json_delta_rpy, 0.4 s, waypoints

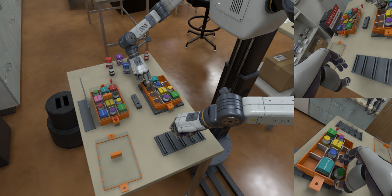R 426 -136 68, -20 7 -98, 5 100 6, 47, tips 15 16 125, 24 78 126, 6 78 126, -10 40 66, -22 39 59. L 472 276 153, 0 0 -100, -68 74 0, 23, tips 15 -28 124, 24 -66 126, 6 -66 125, -10 -41 66, -21 -39 59. Base. Camera 769 579 761, -30 -62 -72, -90 43 0

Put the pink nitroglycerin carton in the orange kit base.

{"right": {"position": {"x": -3.3, "y": -53.0, "z": 30.4}, "rotation": {"roll": -1.2, "pitch": -1.6, "yaw": -7.0}, "thumb": {"thumb_x": 0.0, "thumb_y": 0.2, "thumb_z": 0.0}, "index": {"index_x": -0.1, "index_y": 0.5, "index_z": -0.1}, "middle": {"middle_x": 0.0, "middle_y": 0.1, "middle_z": 0.0}, "ring": {"ring_x": 0.0, "ring_y": 0.1, "ring_z": 0.0}, "little": {"little_x": 0.1, "little_y": -0.2, "little_z": 0.2}}, "left": {"position": {"x": 0.2, "y": -0.1, "z": 0.0}, "thumb": {"thumb_x": 0.2, "thumb_y": 0.0, "thumb_z": 0.0}, "index": {"index_x": 0.0, "index_y": 0.1, "index_z": 0.0}, "middle": {"middle_x": 0.0, "middle_y": 0.1, "middle_z": 0.0}, "ring": {"ring_x": 0.0, "ring_y": 0.0, "ring_z": -0.2}, "little": {"little_x": -0.1, "little_y": 0.1, "little_z": -0.5}}, "base": {"forward": 0.0, "left": -0.2, "turn_left": 0.0}}
